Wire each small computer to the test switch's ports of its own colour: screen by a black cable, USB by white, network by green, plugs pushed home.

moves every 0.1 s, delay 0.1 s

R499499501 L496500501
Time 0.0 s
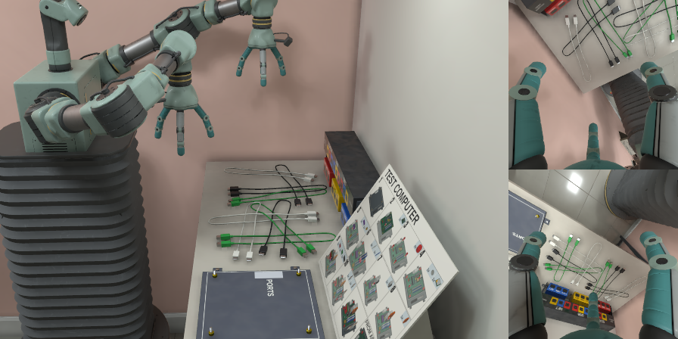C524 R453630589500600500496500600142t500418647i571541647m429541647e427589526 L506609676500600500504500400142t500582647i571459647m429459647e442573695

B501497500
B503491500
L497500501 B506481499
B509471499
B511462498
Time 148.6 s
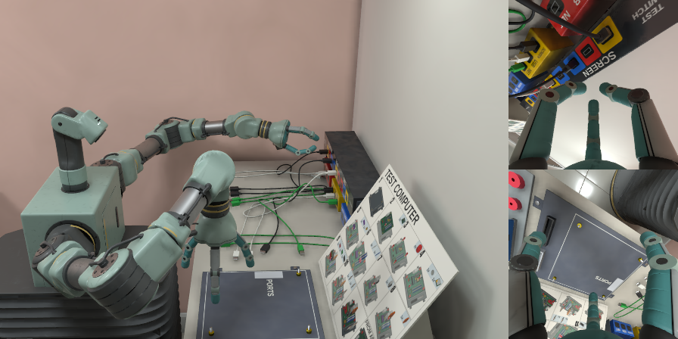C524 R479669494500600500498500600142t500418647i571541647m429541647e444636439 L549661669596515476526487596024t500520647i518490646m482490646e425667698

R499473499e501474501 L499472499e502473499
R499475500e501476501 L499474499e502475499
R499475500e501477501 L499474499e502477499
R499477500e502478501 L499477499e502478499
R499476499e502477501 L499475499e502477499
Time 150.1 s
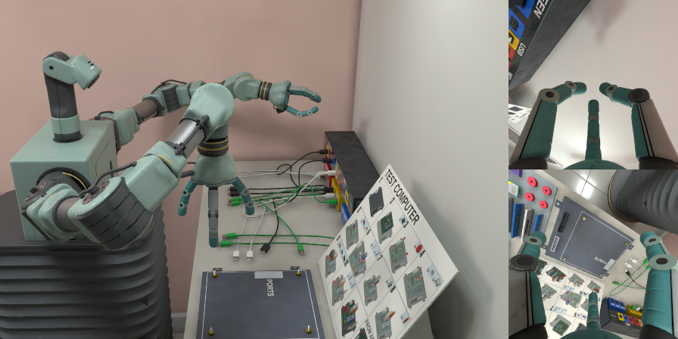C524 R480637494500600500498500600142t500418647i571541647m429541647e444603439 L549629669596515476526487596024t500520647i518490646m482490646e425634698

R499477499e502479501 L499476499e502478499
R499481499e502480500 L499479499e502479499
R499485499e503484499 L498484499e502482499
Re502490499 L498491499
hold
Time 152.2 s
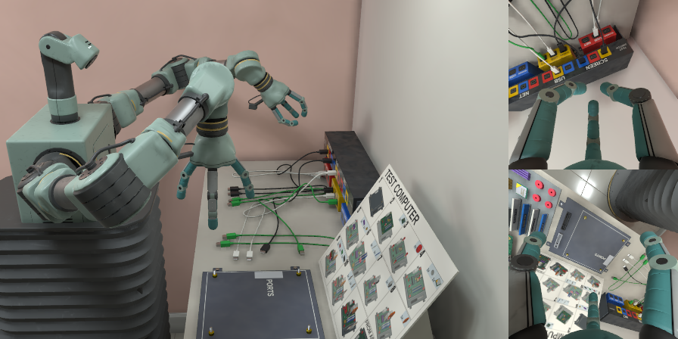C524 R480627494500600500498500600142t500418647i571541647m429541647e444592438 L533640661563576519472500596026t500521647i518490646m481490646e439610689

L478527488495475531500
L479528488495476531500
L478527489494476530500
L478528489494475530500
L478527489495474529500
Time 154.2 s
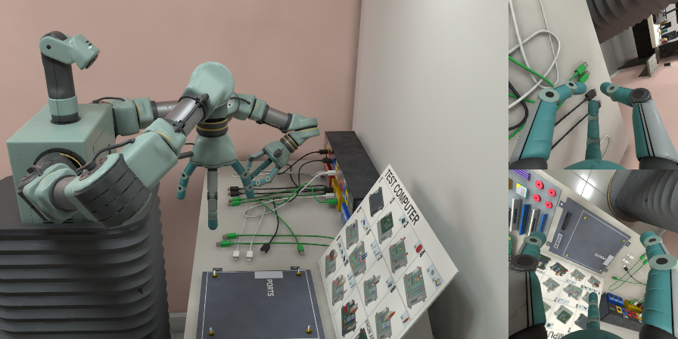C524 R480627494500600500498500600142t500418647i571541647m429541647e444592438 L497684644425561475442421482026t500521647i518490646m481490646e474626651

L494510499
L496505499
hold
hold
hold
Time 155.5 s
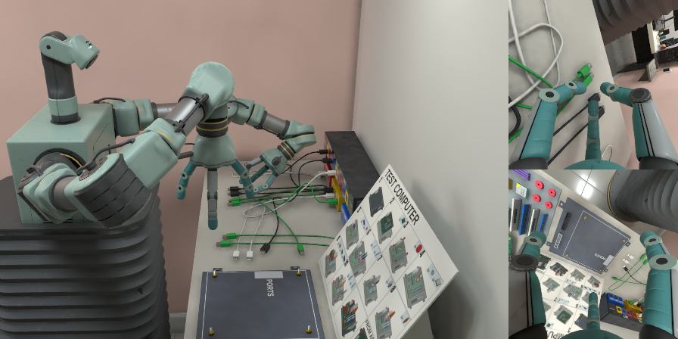C524 R480627494500600500498500600142t500418647i571541647m429541647e444592438 L494690643424559472445419479026t500521647i518490646m481490646e473629652

L491505499
L486510499
L485514499
L489514499
L493513499
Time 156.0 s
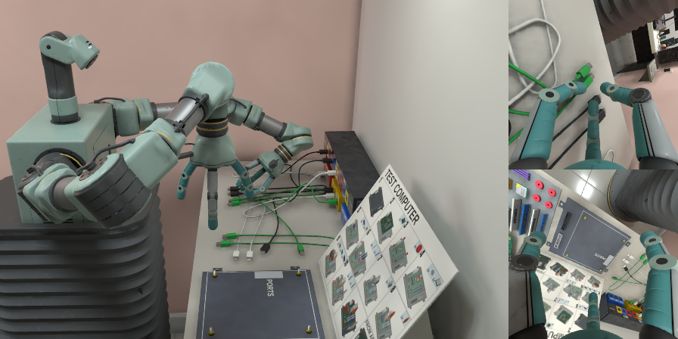C524 R480627494500600500498500600142t500418647i571541647m429541647e444592438 L491693643424559472445419479026t500521647i518490646m481490646e471630657

L496512498
L498507494
L499503490
L495500490
L490500492m501499501
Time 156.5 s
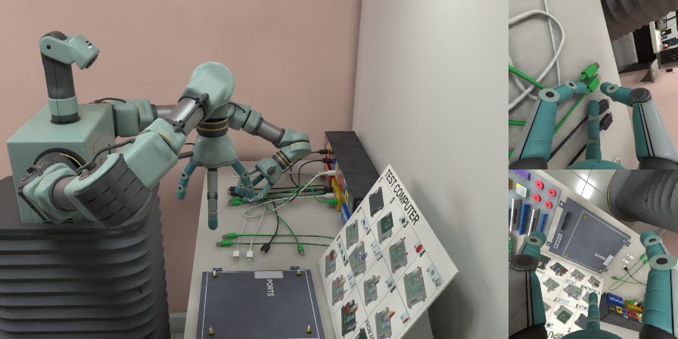C524 R480627494500600500498500600142t500418647i571541647m429541647e444592438 L491697641424559471445419479025t500521647i517490646m481490646e470633657

L487501495i501499501
L486503497t500496500i498501501m503501501
L490504498t500496499i496502499m504502499
L493504499t500489495i486507493m513507493
L496504500t500482491i478512487m521511487
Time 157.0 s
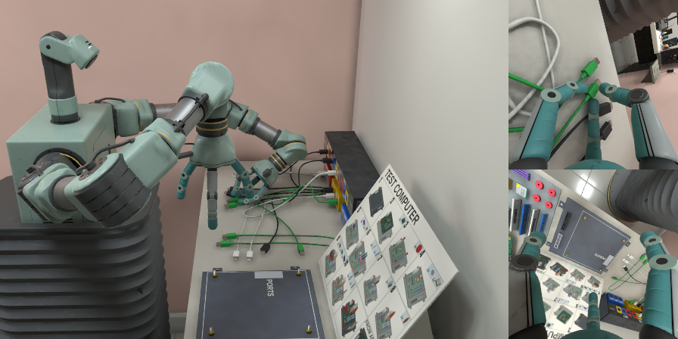C524 R480627494500600500498500600142t500418647i571541647m429541647e444592438 L487698639424559472445419479020t500518647i516492647m484492647e468632662

Lt500486493i482509489m518508489
Lt500495498i486505493m515504493
Lt500512506i504493504m496494504
Lt500508504i499496501m501495501
Lt500495498i486504493m514503493
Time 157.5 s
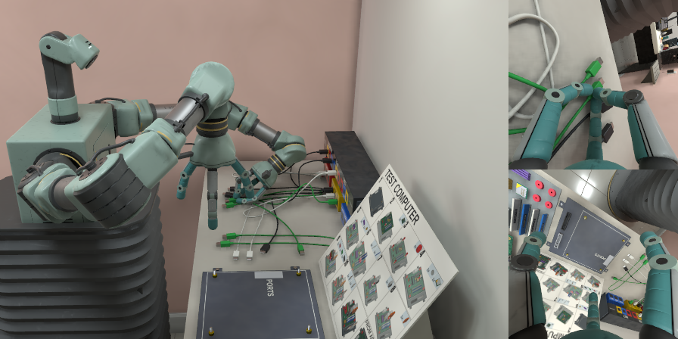C524 R480627494500600500498500600142t500418647i571541647m429541647e444592438 L487699639424559471445419479007t500509643i512497644m487498644e468633662

Lt500480489i476511483m524509484
Lt500480488i473512481m527511482
Lt500489494i478508487m522507487
Lt500493497i483505491m517505491
Lt500497499i488502495m512502495
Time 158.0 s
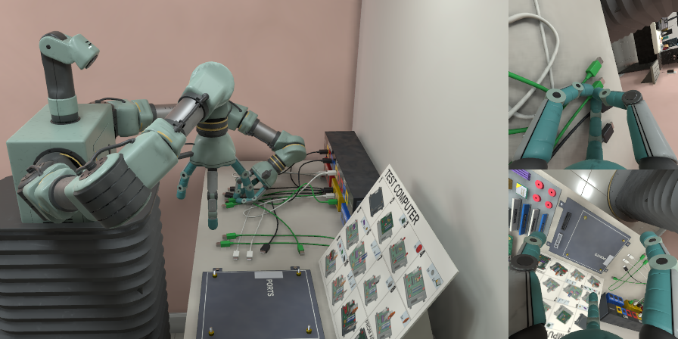C524 R480627494500600500498500600142t500418647i571541647m429541647e444592438 L487699639424559472445419479004t500507642i511498644m488499644e468633662

L498497500t500500501i493500498m507499498
L498493500t500501501i495499499m506498499
L498488500
L498484499i493500498m507500498
L498481499t500499500
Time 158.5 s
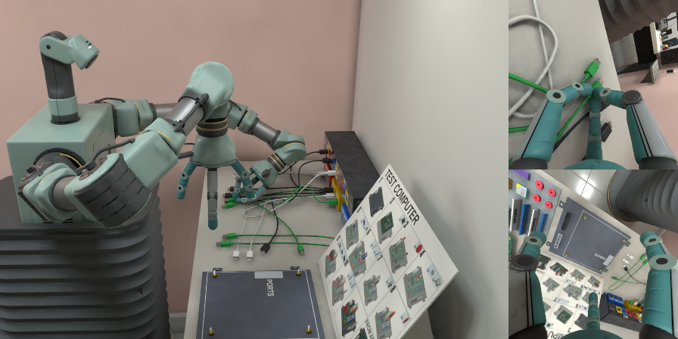C524 R480627494500600500498500600142t500418647i571541647m429541647e444592438 L486698639424559472445419479006t500509644i512496646m488496645e467632662

L498480500i493501497
L498484500
Lt500498500i495502498m505501498
Lt500504502i503498502m497497502
Lt500499502i499500502m500500502
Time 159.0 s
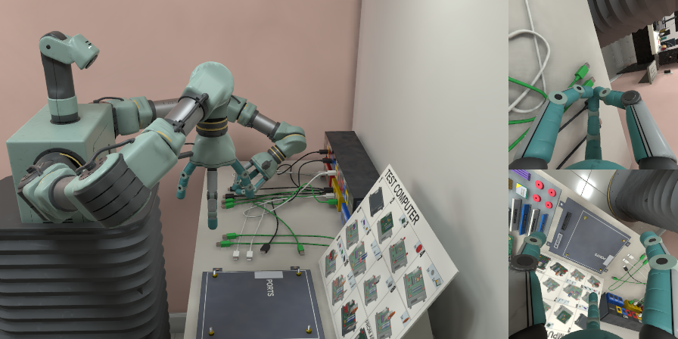C524 R480627494500600500498500600142t500418647i571541647m429541647e444592438 L486691639424559472445419479000t500508644i507496644m493496644e467627664

Lm501500502
Lt500496501i497502501m503501501
L498498499t500508500i506497500m494497500
L497498497t500513500i511494500m489494500
L495498494
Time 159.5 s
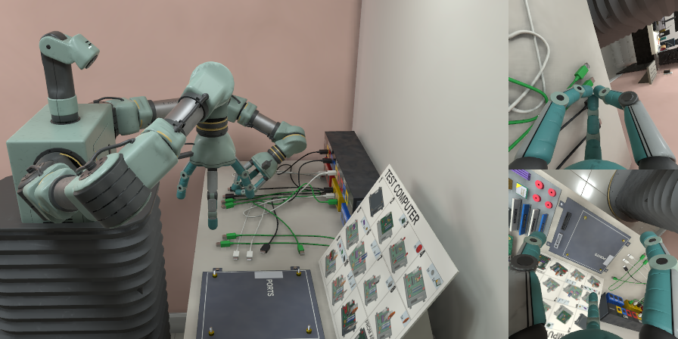C524 R480627494500600500498500600142t500418647i571541647m429541647e444592438 L486691639424559472445419479003t500509647i508495647m492495647e467627664

L493499491500501500500t500507500i507496500
L492501487
L490502481500502500500
L488504478500502500500
L489504480500502500500
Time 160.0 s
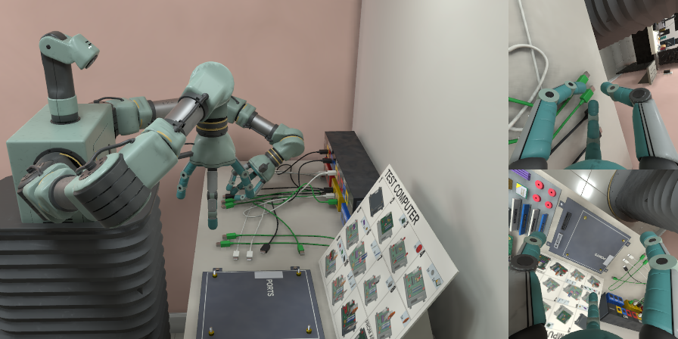C524 R480627494500600500498500600142t500418647i571541647m429541647e444592438 L484692635424559473445419480026t500522647i518490647m481489647e466628665

L491506485
L494507492
L496508496
L499505498
L500502497
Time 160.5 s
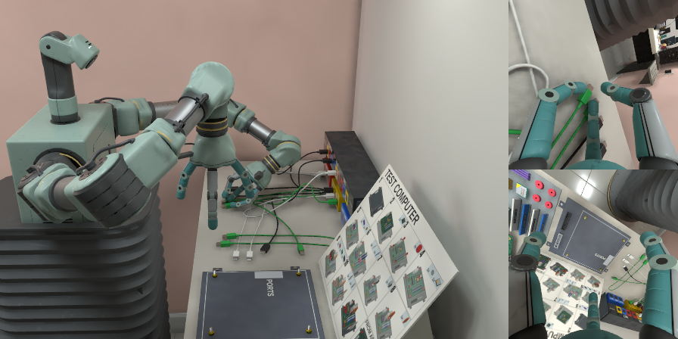C524 R480627494500600500498500600142t500418647i571541647m429541647e444592438 L481695629423559474445419481027t500522647i518489647m481490647e465631666

L502500494
L504499492
L505499490m501497500
L505501491499501499500
L501505496m501497500
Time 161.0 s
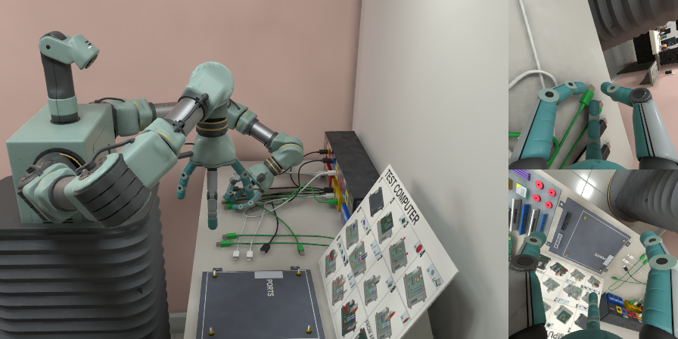C524 R480627494500600500498500600142t500418647i571541647m429541647e444592438 L483695626423559474445419480027t500522647i518489647m481491647e467631663

L498507501
L497507503500500500500m501495500
hold
Lm499492502
Lm498490503
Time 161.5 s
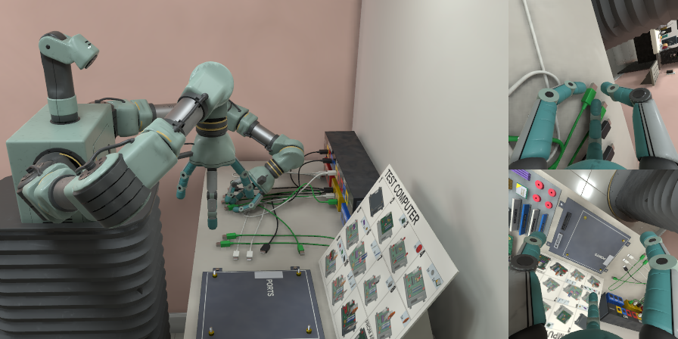C524 R480627494500600500498500600142t500418647i571541647m429541647e444592438 L483697626423559474444419481024t500522647i518489647m483495644e468633662

Lm497489504
L498500501m497488504
L498498502500499500500m497487504
L498497503500498500500m497486504
L498498504m497485504
L499500504m498490502
L499503503m500499500
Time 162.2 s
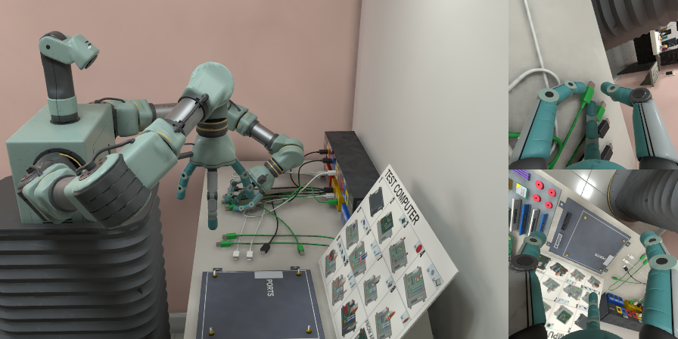C524 R480627494500600500498500600142t500418647i571541647m429541647e444592438 L483697626424559473445419480029t500522647i518489647m481485648e467632663

L499505502t500497500i498501500m502504499
L499506501t500492497i491505496m510509495
L498506500t500484492i480511489m520513488
L498504500t500478488i473515482m527516482
L498502500t500485492i477511485m522512485
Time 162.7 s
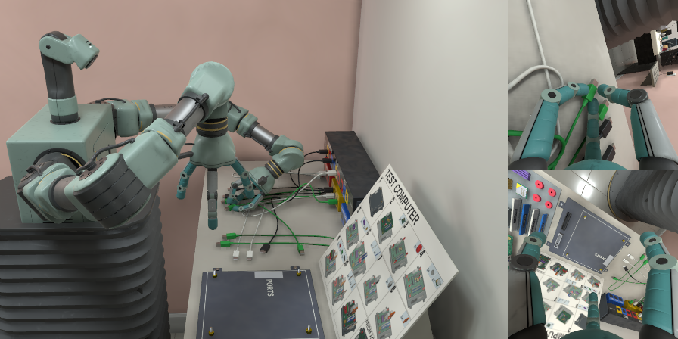C524 R480627494500600500498500600142t500418647i571541647m429541647e444592438 L484699627424559473445419480012t500513643i514494644m487493644e467634662

Lt500494498i482506490m517507491
Lt500498500i485504493m514505494
Lt500497499
Lt500489494i476509485m523510485
Lt500486492i473510482m526512482
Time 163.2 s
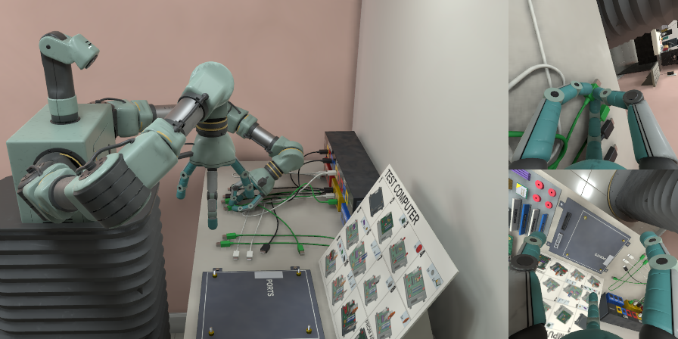C524 R480627494500600500498500600142t500418647i571541647m429541647e444592438 L484699627424559473445419480006t500508642i513498644m488496644e467634662

L498497500
L498494500i472510482
L498489500t500487492i472510481m526512482
L499485500
L499481500
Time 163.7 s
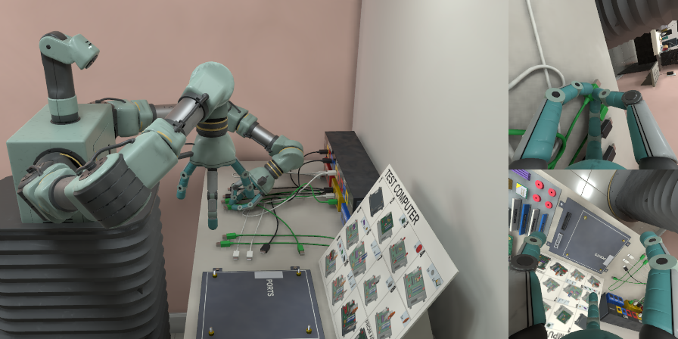C524 R480627494500600500498500600142t500418647i571541647m429541647e444592438 L483698627424559473445419480005t500506642i513498644m489497644e467633663

L499479500
L498483500
L498490500
hold
hold
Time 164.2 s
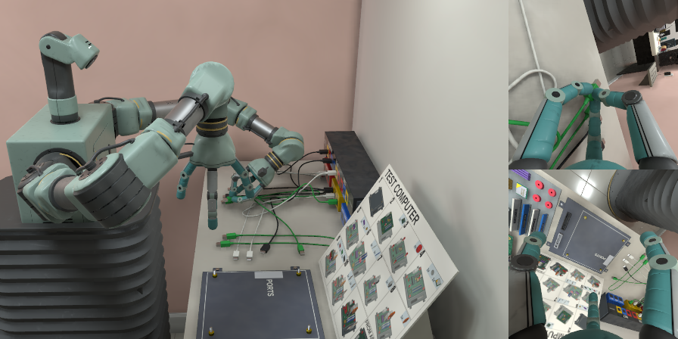C524 R480627494500600500498500600142t500418647i571541647m429541647e444592438 L484691627424559473445419480005t500506642i513498644m489497644e466629664

hold
hold
hold
L500499500
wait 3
L497497503500505496500
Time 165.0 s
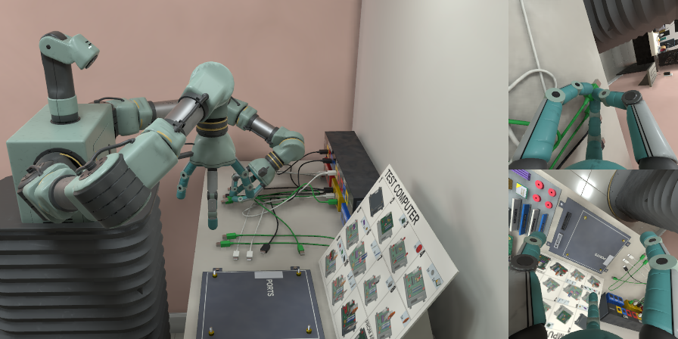C524 R480627494500600500498500600142t500418647i571541647m429541647e444592438 L484691627424559473445419480005t500506642i513498644m489497644e467629664

L496495506501511492500
L493492511501520487500
L492490515502526484500
L491489519502530481500
L492489522502533481500
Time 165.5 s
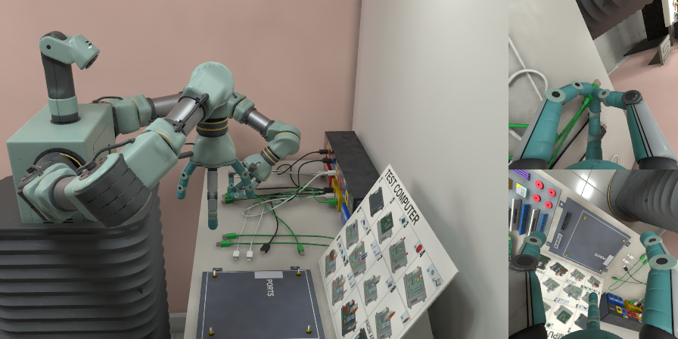C524 R480627494500600500498500600142t500418647i571541647m429541647e444592438 L482690632429570492430429494005t500506642i513498644m489497644e465623666

L494489524499535483500
L496490526498536485500
L499490528497537488500
L501491528497537490500
L504492527496538492500
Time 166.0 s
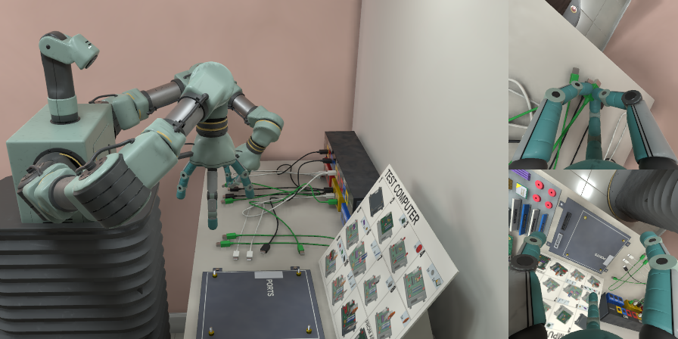C524 R480627494500600500498500600142t500418647i571541647m429541647e444592438 L481686644453585522423448536005t500506642i513498644m489497644e459612673

L507494526496538494500
L511495525497539496500
L515496525498539497500
L519496524499539499500
L522497523501539500500e494498505
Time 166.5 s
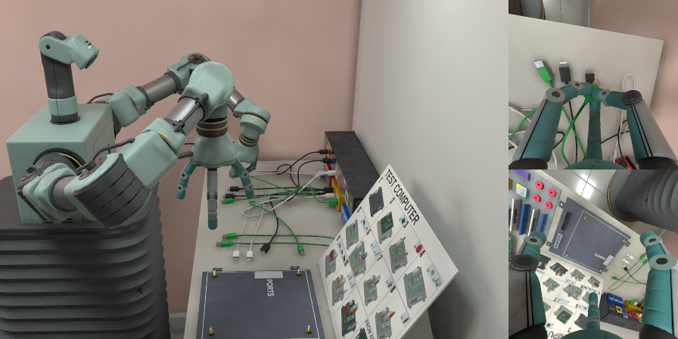C524 R480627494500600500498500600142t500418647i571541647m429541647e444592438 L487684656478590538453456576005t500506642i513498644m489497644e452605677

L525498521503539500500
L526500519504539500500
L528500517505539500500
L529500515506539499500
L530501512507539498500
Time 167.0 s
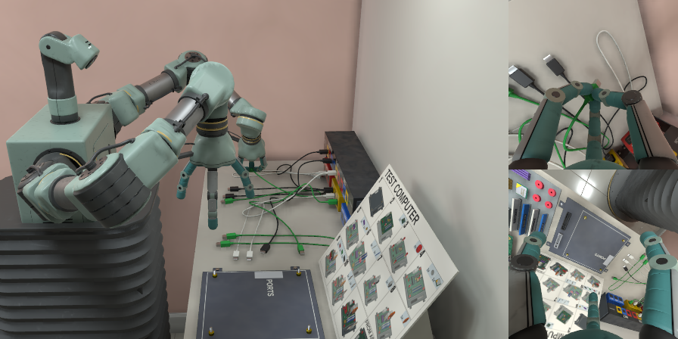C524 R480627494500600500498500600142t500418647i571541647m429541647e444592438 L499684665503588548503452588005t500506642i513498644m489497644e450604680

L532502511508538497500
L533503509509538496500
L534503508510538495500e493513510
L536504507509538493500
L539504506509537492500
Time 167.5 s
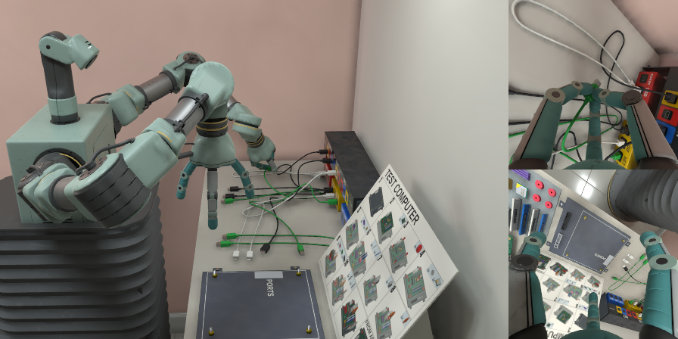C524 R480627494500600500498500600142t500418647i571541647m429541647e444592438 L515686669535580548546441566005t500506642i513498644m489497644e447605682

L540506505508537491500e488527515
L541506504508537490500e486531516
L540506504506537488500e482537518
L537505504505536487500e482535516
L533505503504534487500e484533513
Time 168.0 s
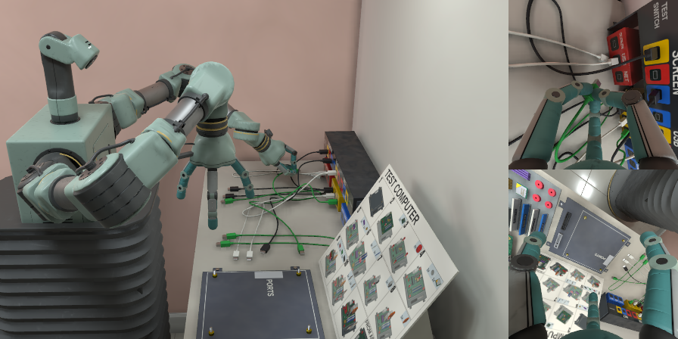C524 R480627494500600500498500600142t500418647i571541647m429541647e444592438 L534688670568569527563427526005t500506642i513498644m489497644e442616689

Re502501501 L528505503503531488500e487530509
L524506502502524490500e495527503
L521506502500517493500e503519498
L521508501500509496500e510518493
L521510500
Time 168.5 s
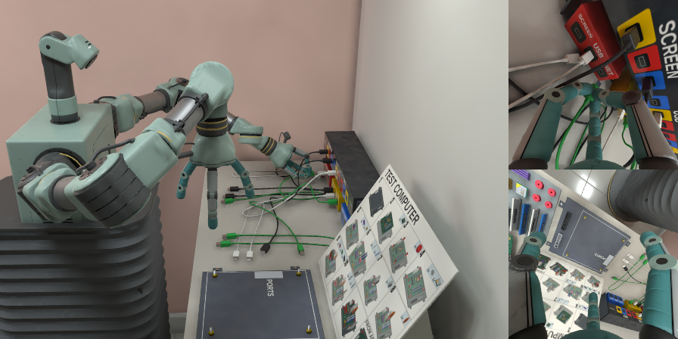C524 R480627494500600500498500600142t500418647i571541647m429541647e444593438 L546691671582557500557418500005t500506642i513498644m489497644e437628693

L517510500500501499500
L512507500
L506503500
hold
hold
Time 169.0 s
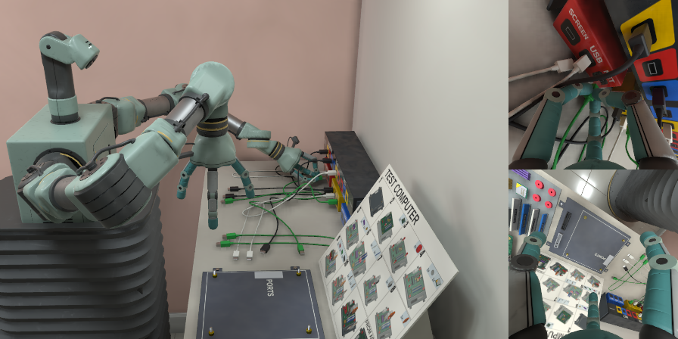C524 R480627494500600500498500600142t500418647i571541647m429541647e444593438 L553695671583556498556417498005t500506642i513498644m489497644e442633689

hold
L500500499
L502500499
L503500499
L503499499
L503499499
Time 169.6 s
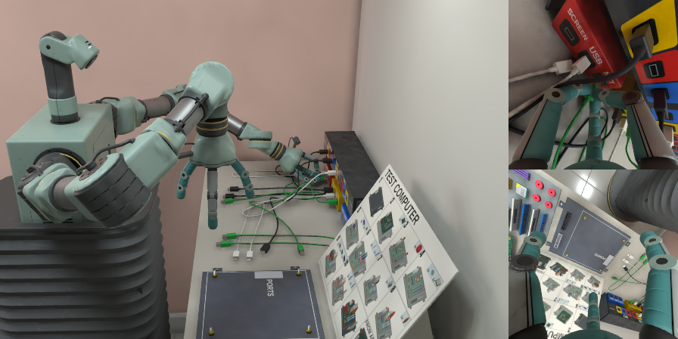C524 R480627494500600500498500600142t500418647i571541647m429541647e444593438 L554695671583556499556417498005t500506642i513498644m489497644e442633689

L503498499
L504498500
L504498500
hold
hold
